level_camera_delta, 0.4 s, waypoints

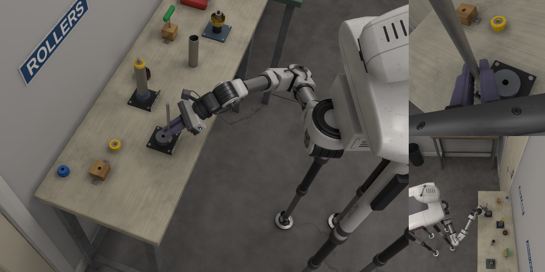R -70 1114 746, -79 55 -27, -31 1 95, 9. Base. Camera 1224, 4 84 55, 100 -4 0

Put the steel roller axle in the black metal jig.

R479505530500500500491 B500500500
